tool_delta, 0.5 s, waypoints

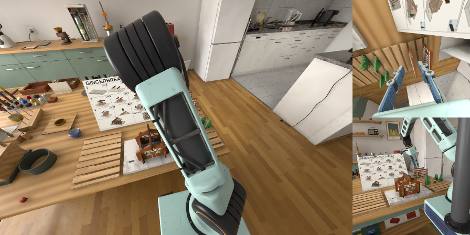R 1 424 598, 35 90 24, -34 -12 93, 46. Base. Camera 1387, 0 72 70, 100 0 0

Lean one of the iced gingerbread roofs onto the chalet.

R500507517500498506500 B500499500
